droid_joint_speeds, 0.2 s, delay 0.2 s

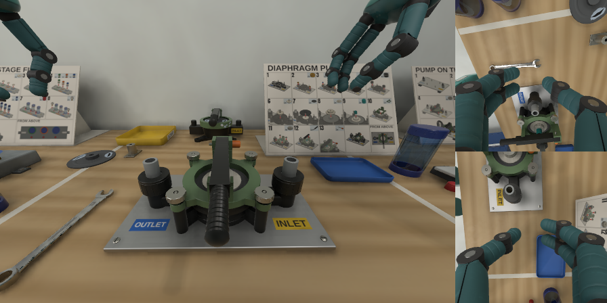R joints 81 69 -51 97 -71 89 -133, 474 -199 215, 0 35 -94, 100 2 1, 25, tips 0 -22 145, 12 20 146, -12 21 147. L joints 100 83 -78 108 -73 89 35, 431 297 207, 1 -1 -100, 98 -19 1, 28, tips 0 23 145, 12 -23 147, -12 -23 147. Torso joints 478. Base. Head 0 25. Camera 200 0 215, 91 0 -42, 0 -100 0

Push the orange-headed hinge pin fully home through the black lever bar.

done
